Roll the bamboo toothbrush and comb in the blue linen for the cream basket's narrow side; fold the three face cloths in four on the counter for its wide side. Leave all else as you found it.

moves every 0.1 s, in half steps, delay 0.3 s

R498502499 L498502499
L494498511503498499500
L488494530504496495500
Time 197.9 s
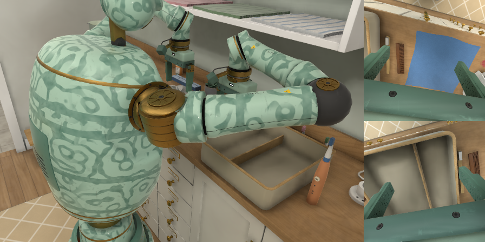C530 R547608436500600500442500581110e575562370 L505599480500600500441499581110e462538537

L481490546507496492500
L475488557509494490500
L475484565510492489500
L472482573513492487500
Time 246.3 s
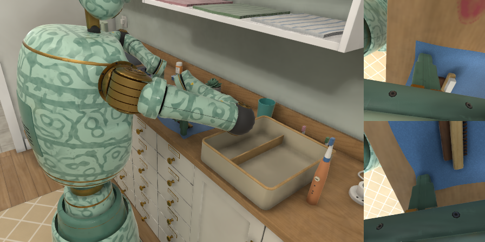C530 R511653485500600500582500558000e549600423 L482652527500600500581500558000e438586583

R516494501500500500532 L507496517500500500524
R520498502 L508498520
R518500502 L506502519
R510502501
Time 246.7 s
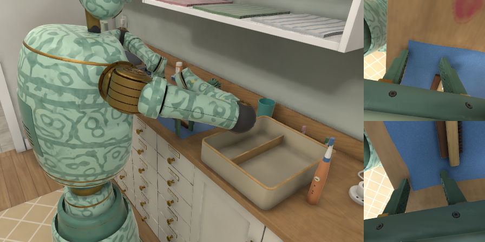C530 R513651485500600500581500558067e549598422 L483650529500600500582500558067e437584583

hold
hold
hold
L500502500
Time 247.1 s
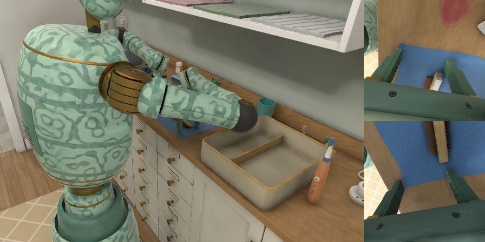C530 R516650485500600500582500558072e549598421 L484650532500600500581500558072e436584584

R500504500
R500508500 L499506497
R502512501 L499512497
R501514503 L499514497
R501514503 L499514497
R501512503 L499512497
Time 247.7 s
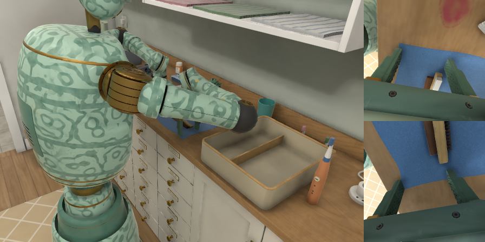C530 R516652485500600500581500558072e549598421 L484651532500600500581500558072e436585583

R500508500 L499510497
hold
hold
hold
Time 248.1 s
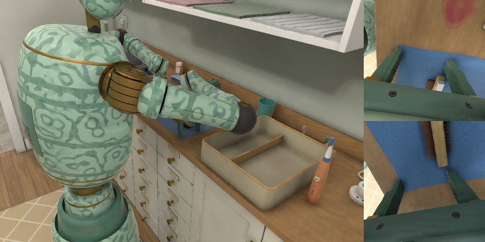C530 R517653486500600500581500558072e549599421 L484653531500600500582500558072e436586583

R500506500
hold
L500506500
hold
R500508500 L500508500
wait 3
R500506500501500498493 L500508500500500500493
R502506501 L502506501
R503508503500500500493 L503506503500500500493
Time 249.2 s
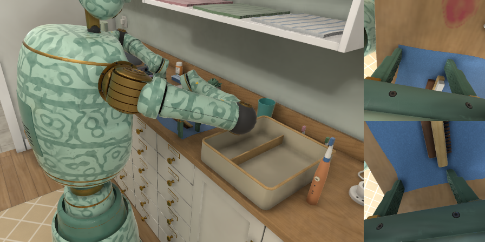C530 R517654486500600500581500558072e549599421 L484653531500600500582500558072e436586583

R505508504 L503508503
R506506502501502498493 L503508503500500500493
R506506502 L504506506
R505508504500500500493 L504508506500500500495
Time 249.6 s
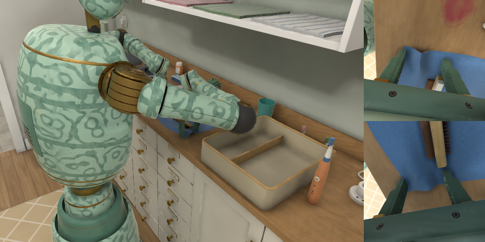C530 R517654486500600500581500558060e549599421 L484653531500600500582500558059e436586583

R505508504 L505508504
R505506504501500498493 L503508503500500500493
R505506504 L504506506
R506508502500500500494 L504508506500500500495
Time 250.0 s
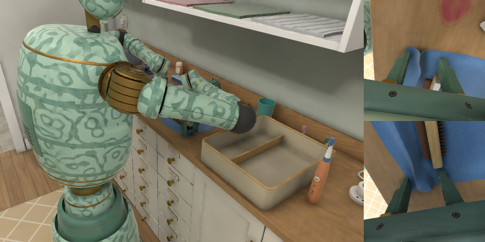C530 R518654487500600500582500558046e549599422 L485653532500600500582500558047e436586583

R506508502 L505508504
R506506502500500500494 L503506503500498500493
R505506504 L505508504
R505508504501500498494 L504508506500500500494
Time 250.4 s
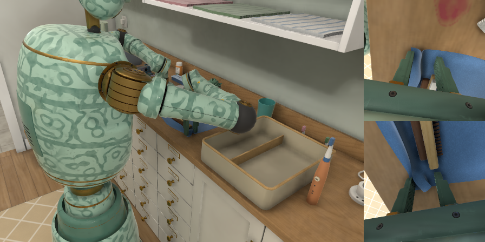C530 R519654487500600500582500558034e549599422 L486653533500600500582500557035e437586583

R505508504
R506506502500500500494 L503506503500500500494
R508506502 L504508506
R506508502500500500494 L504508506500500500494
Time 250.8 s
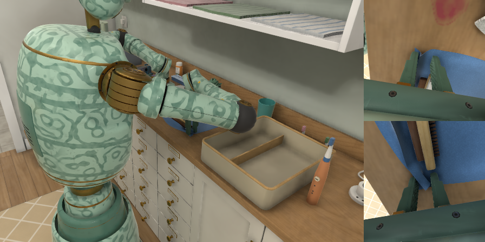C530 R519654488500600500581500558022e549599422 L487653533500600500582500558022e437586583

R505508504
R505506504501500498496 L503506503500500500497
L504508506
R506508502500502500497 L504508506502500501497
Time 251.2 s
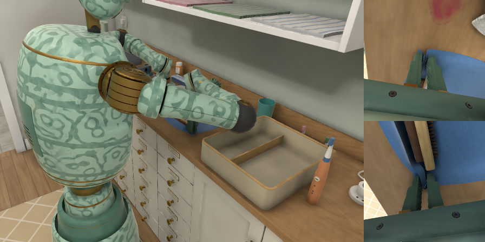C530 R520654488500600500581500558011e549599422 L487653534500600500582500558010e437586583

R506508502 L503508505
R506508502 L503508505
hold
hold
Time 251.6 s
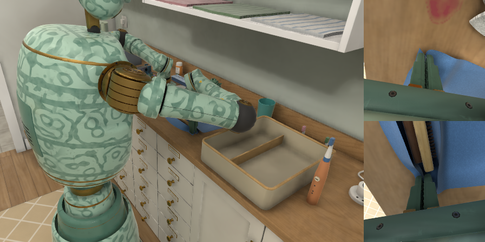C530 R521654489500600500582500558002e549599422 L488653534500600500582500557002e437586583

R503506499
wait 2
R503502499 L499502502500498500500
R503496499498500499500 L499498502500498500510
R503492499 L499496502
R498492499 L498498499500500500508
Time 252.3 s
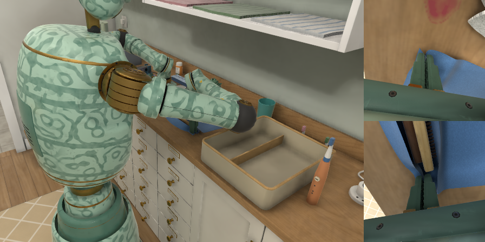C530 R521654489500600500582500558002e549599422 L489653534500600500582500558002e437586583

R496496499
R496498499 L500502500
L500500500
L500496500
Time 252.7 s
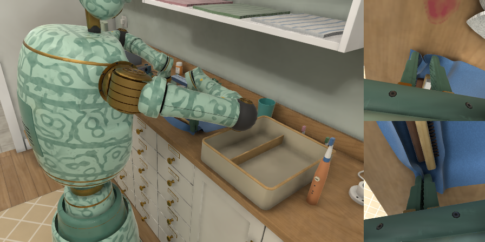C530 R521652489500600500582500558002e549597423 L489652535500600500581500558020e437585583

L500482500
L500468500
L497458497
L495456496
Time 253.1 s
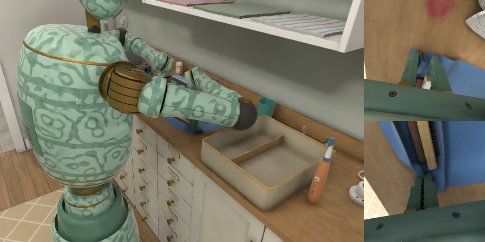C530 R521651489500600499582500558002e549597423 L489650535500600500581500558020e437584583

L496472499
hold
hold
hold
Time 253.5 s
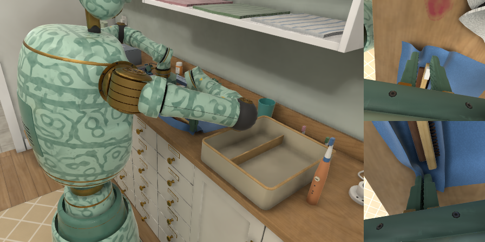C530 R521651489500600500582500558002e549597423 L488641534500600500581500558020e436578584

hold
L501498498
Re499492497 L501492498e499480497
Re495488496 L500486500e495470496
R500504500e491484495 L498480499e493464496
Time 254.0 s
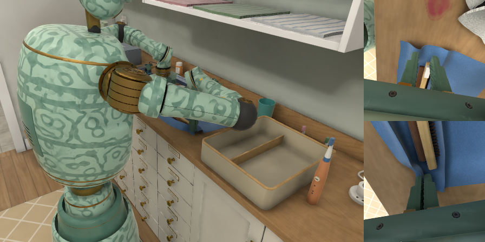C530 R521651489500600500582500558002e549597423 L488641535500600500581500558020e436578584

Re489482494 L498476499e494460494
Re487478494 L498472499e494456494
Re487476494 L498468499e492452493
Re485474493 L499462497e492448491
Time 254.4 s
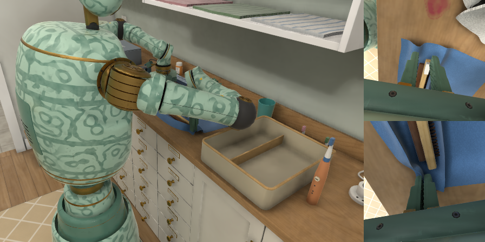C530 R521651489500600499582500558002e548596422 L488638534500600500581500558020e436573583

Re483474493 L499462497e492448491
Re483474494 L500460500e492448491
Re485474495 L500462500e492450491
Re485474495 L500462500e492450493
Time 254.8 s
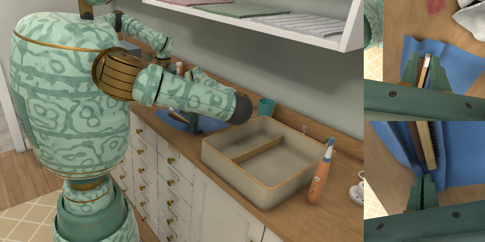C530 R521652489500600499582500558002e544590421 L488629534500600500581500558020e434562580

Re484474497 L500464500e492450493
Re486474498 L498466499e494454494
R500500500e489476496 L500468500e494458494
Re490480497 L500476500e496464494
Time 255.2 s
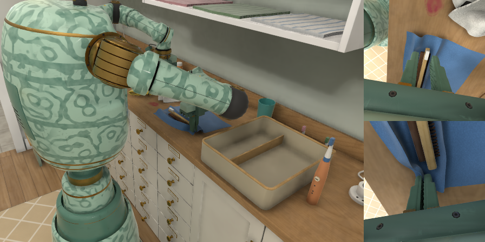C530 R521652489500600499582500558002e541587421 L488621534500600500581500558020e433554579

R500500500e492482498 L500480500e495470496
Re494484498 L498484499e497476497
L498492499e499482497
L500498500
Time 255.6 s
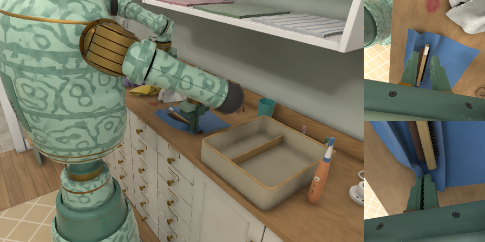C530 R521652489500600499582500558002e538583420 L488614534500600500581500558020e432546577

hold
hold
hold
hold
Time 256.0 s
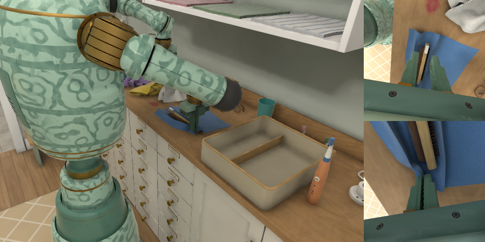C530 R521652489500600499582500558002e536581420 L488612534500600500581500558020e432544577

R500500500499500502500 L498512499502500492500
R500500500499500504500 L497522497504500487500
R498500499496500505500 L496528494507502485500
R498498499496500505500 L496530494507502483503
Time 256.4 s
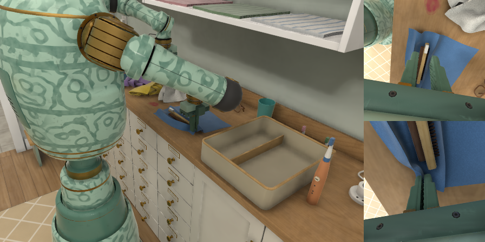C530 R521651489500600499582500558002e536581420 L488612535501600500581499558020e432544577

R500498500496500507500 L497530495509500480500
R498500499496500507500 L496534494509500478500
R498500499496500507500 L496536494510502476500
R500498500493500508500 L494538492511502474503
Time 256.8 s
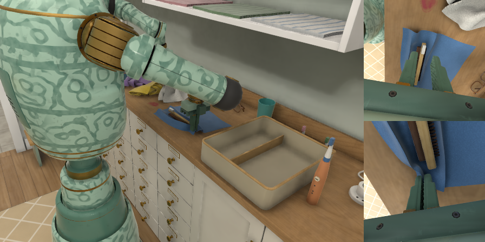C530 R521651489495600497581506558002e536581422 L488619533515599506581484557023e429549578

R500498500493500510500 L495538490511502472500
R500498500493500510500 L493538489512502470500
R500498500493500510500 L494536487514504469500
R498498499493500510500 L493536483515506467500
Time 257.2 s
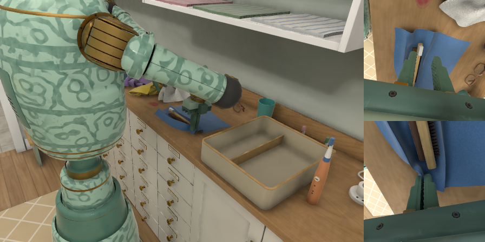C530 R521650489489599492581514557002e536580424 L487626532533593513576465554026e426557579

R498498499493500510500 L495534477515506467500
R500498500493500510500 L497532472515506467500
R500498500494500511500 L500528468517506468500
R500498500494500511500 L500526468517504468500
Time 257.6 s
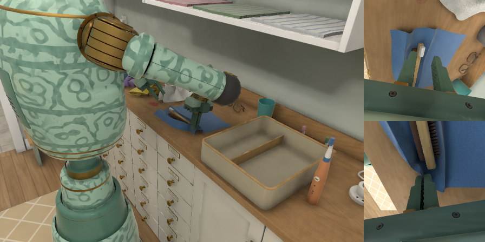C530 R521650489482597486579523556002e536579427 L485634528555581521567442547026e422570577

R500498500494500511500 L504524468514504471500e507552471
R498498499493500508500 L508522469512504475500e511542472
R500498500493500508500 L513520466508504482500e514538471
R500498500496500507500 L515518465503502490500e518532470
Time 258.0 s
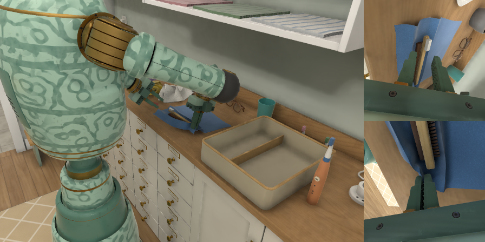C530 R521649489474595482577532555002e536578429 L486639521572564527553424537026e423583571

R498500499496500507500 L519518460e526528466
R500500500496500507500 L523516455e529526463
R500500500496500505500 L525514456e529524463
R498500499497500503500 L524514457e528520465
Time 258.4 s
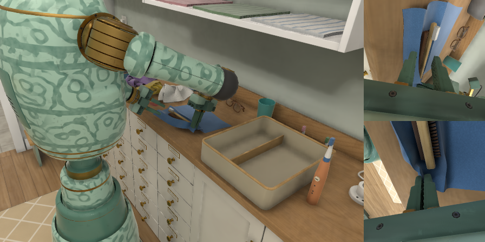C530 R521648489469592478575538553002e535578432 L489643513578556528546418534026e427592564

L514508475
R500500500499500502500 L504502493
hold
R500502500
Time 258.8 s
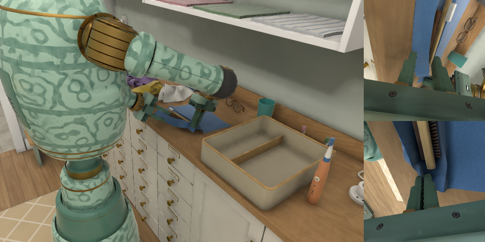C530 R521648489466591476574542552002e535578433 L494645505578556528547418533026e432596557

L501502498
L504504493
L506504489
L509504486
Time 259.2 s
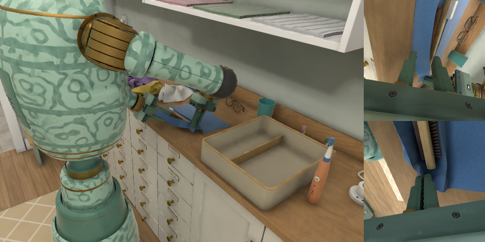C530 R521648489465591476574542552002e535578433 L494645505578556528547418533026e432596557

R500500500 L509504484
L512506483
L512506481
R498500499 L516506478
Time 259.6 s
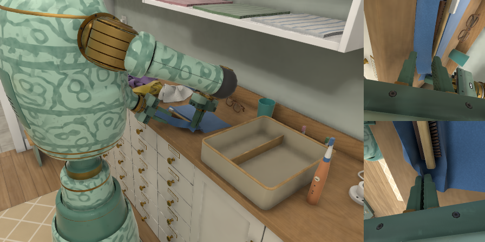C530 R521648489466591476574542552002e535578433 L496645502578556528547418534026e434597554

L516506476500500500497
R500500500 L517506474e520502477
R500500500 L518506476
R500500500 L521508475
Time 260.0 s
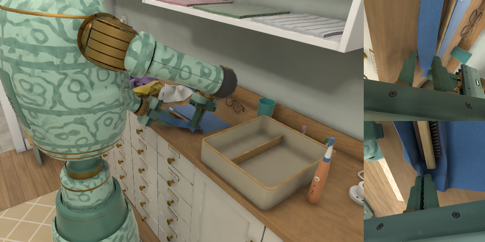C530 R521647489466591476574542552002e535578433 L500646498578556528547418533023e437599550

L523508476
R500500500 L525506483
L522506490
R498500499 L519504500
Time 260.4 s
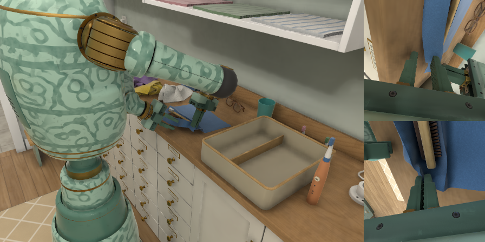C530 R521647489466591476574542552002e535577433 L504647493578556528547418533023e441600544

R498500499 L518502508
L518502510
L516502509e513484506
R500500500 L515502511
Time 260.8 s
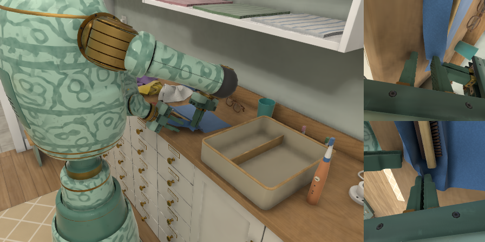C530 R521647489466591476574542552002e535577433 L508648492578556528547418533023e443600542

L515502511
L508502507
hold
hold
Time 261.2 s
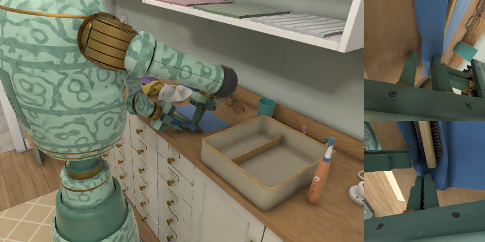C530 R521647489466591476574542552002e535577433 L513648495578556528547418533023e445597543

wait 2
L497502497500500500504
L493500496500500500507
L492500493
L492502493
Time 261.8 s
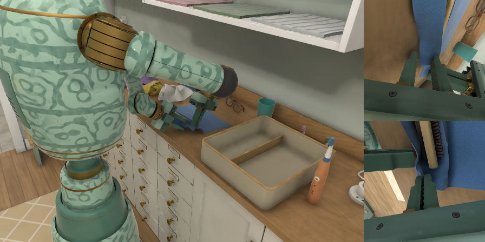C530 R521647489466591476574542552002e535577433 L513648495578556528547418533023e445597544

hold
hold
hold
R500500500 L497496495
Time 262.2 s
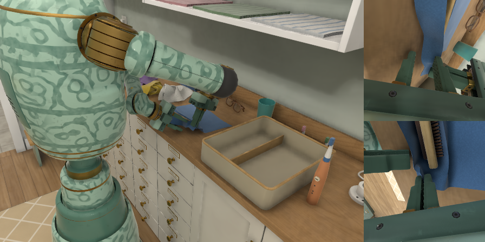C530 R521647489465591476574542552002e535577433 L511648494578556528547418533030e445597543

R500498500 L498488493500500500506
R500496500 L501488492
R498494499 L506492496500500500518
R498494499
R500496500
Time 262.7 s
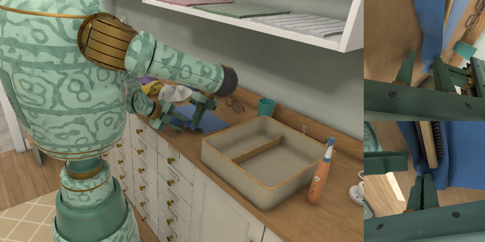C530 R521646489466591476574542552002e535577433 L511646493578556527547418534036e445598543

L504504499
L508504501
L511504504
L513502504
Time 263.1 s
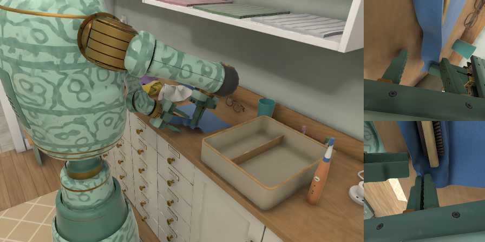C530 R521645489466591476574542552002e536576433 L512645492578556527547418534054e445597543

L517502507
L518502510e513484504
L516502509
L514502509
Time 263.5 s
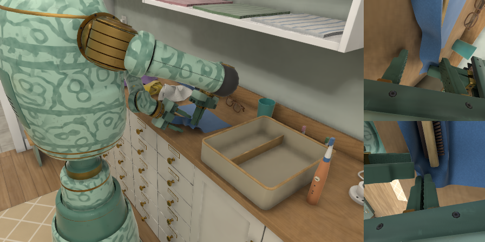C530 R521645489466591476574542552002e536576433 L514645493578556528547418533054e446597543

L512502508
L511502506
hold
hold
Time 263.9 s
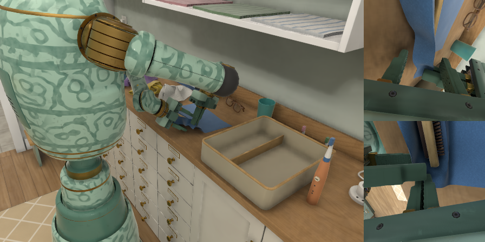C530 R521645489465591476574542552002e536576433 L518645495578556528547418533054e448594543

hold
L501500503
L501498503
L500494500
L498490499
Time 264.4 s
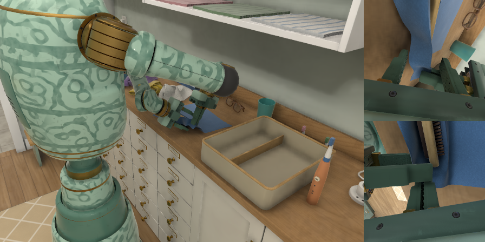C530 R521645489465591476574542552002e536576433 L519645496578556528547418533054e448593543

L495490496
L491492495
L490492493
L488490492
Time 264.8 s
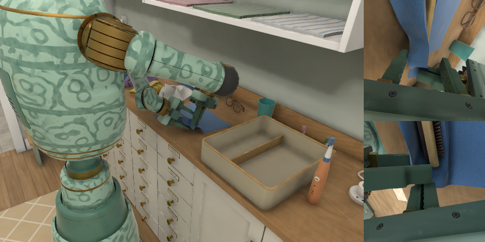C530 R521645489465591476574542552002e536576433 L519643496578556527547418533054e448593544

L489492494
L491494495500500500497
L495500496
L495506496
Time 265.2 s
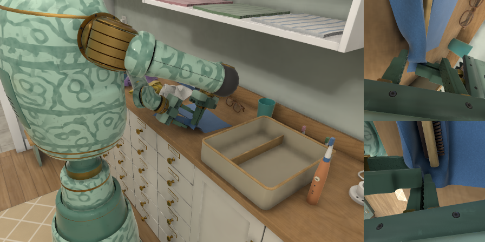C530 R521645489465591476574542552002e536576433 L517641495578556527547418533054e447594544

L495510496500500500497
L495510496
L495510496501500498497e503498497
L495510496
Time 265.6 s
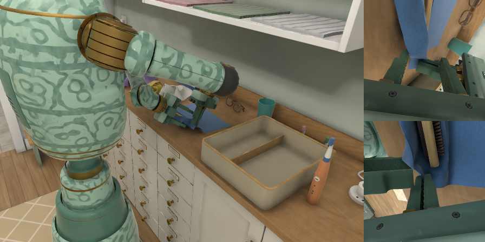C530 R521645489465591476574542552002e536576433 L515641494578556527547418533048e447595544

L497510497500500500497
L495510496
L495508496500500500497
L495508496
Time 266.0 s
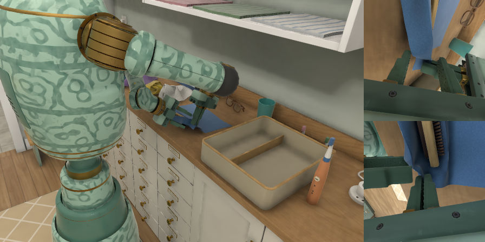C530 R521645489465591476574542552002e536576433 L515642493578556528546418533042e447595543

L495510496500500500497
L497510497
L497508497500500500497
L497506497
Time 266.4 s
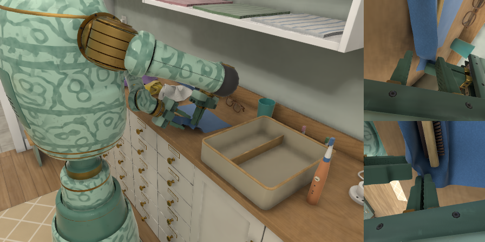C530 R521645489465591476574542552002e536576433 L514644493578556528547418533036e446596542

L498504499500500500497
hold
L500502500500500500497
hold
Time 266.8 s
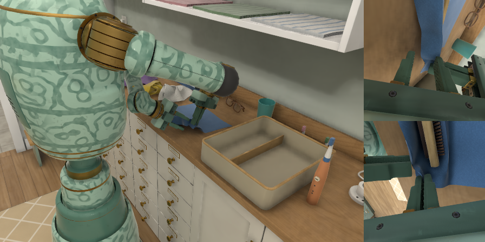C530 R521645489465591476574542552002e536576433 L513645492578556528547418533030e446597542

L500502500500500500497
hold
L498502499500500500497
hold
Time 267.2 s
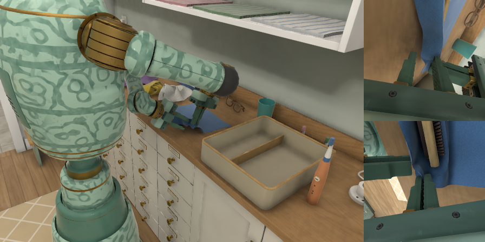C530 R521645489465591476574542552002e536576433 L513645492578556528547418533027e446597542

L500502500500500500497
hold
L500502500500500500497
hold
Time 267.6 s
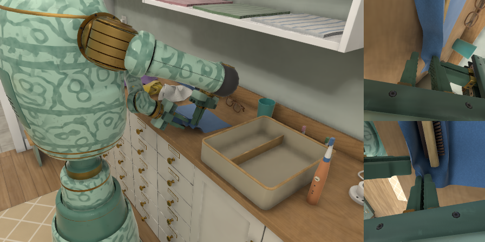C530 R521645489465591476574542552002e536576433 L513645492578556528547418533018e446597542

L499502497500500500497
hold
L500502500500500500497
hold
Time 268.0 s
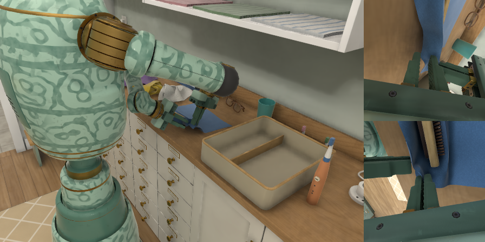C530 R521645489465591476574542552002e536576433 L513645492578556527547418533015e446597542

L500502500500500500497
hold
hold
R498504499 L481496506500500500508
